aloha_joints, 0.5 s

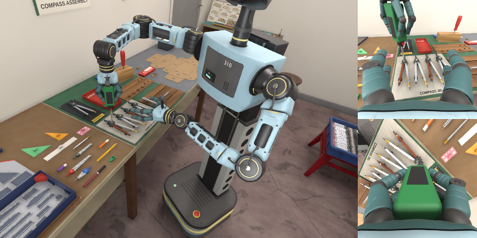R joints 96 64 -99 104 92 -85 59, 469 -300 169, 1 1 -100, 94 -34 1, 35, tips 19 -25 130, 19 26 131, -19 24 130, -19 -23 130. L joints 32 23 -78 113 3 -19 123, 356 -183 151, 34 -92 -18, -94 -34 0, 112, tips 19 66 131, 19 -66 131, -19 -66 131, -19 66 131. Torso joints 720. Base. Camera 732 516 731, -51 -60 -62, -81 57 11
[0.556, 0.406, -1.355, 1.969, 0.060, -0.334, 2.152, 1.00, 0.019, 0.066, 0.131, 0.019, -0.066, 0.131, -0.019, -0.066, 0.131, -0.019, 0.066, 0.131, 1.676, 1.122, -1.732, 1.809, 1.599, -1.486, 1.028, 0.31, 0.019, -0.025, 0.130, 0.019, 0.026, 0.131, -0.019, 0.024, 0.130, -0.019, -0.023, 0.130, 0.720, 0.000, 0.000, 0.000]

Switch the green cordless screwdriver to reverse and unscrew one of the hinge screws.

[0.559, 0.404, -1.356, 1.967, 0.063, -0.335, 2.153, 1.00, 0.019, 0.066, 0.131, 0.019, -0.066, 0.131, -0.019, -0.066, 0.131, -0.019, 0.066, 0.131, 1.664, 1.118, -1.739, 1.799, 1.596, -1.474, 1.021, 0.18, 0.019, 0.000, 0.120, 0.019, -0.012, 0.112, -0.017, -0.012, 0.112, -0.019, 0.012, 0.112, 0.720, 0.000, 0.000, 0.000]
